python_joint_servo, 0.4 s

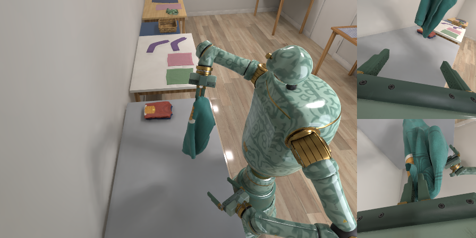R joints 106 32 -66 110 -107 101 -31, 399 -31 550, 20 48 -85, -98 16 -14, 7. L joints -31 42 8 125 128 -49 -68, 321 213 245, 51 -84 -20, -85 -53 1, 110. Torso joints 446. Base. Camera 502 662 1135, -1 -71 -70, -100 5 -4
right.servo_j([1.851, 0.566, -1.160, 1.919, -1.874, 1.755, -0.538])
right.gripper.move(0.007)
left.servo_j([-0.542, 0.734, 0.141, 2.175, 2.225, -0.849, -1.179])
left.gripper.move(0.110)
torso.move(0.446)
base.move(0.000, 0.000, 0.000)

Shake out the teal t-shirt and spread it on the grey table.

right.servo_j([1.959, 0.510, -1.316, 1.853, -1.866, 1.921, -0.726])
left.servo_j([-0.539, 0.684, 0.165, 2.142, 2.344, -0.936, -1.253])
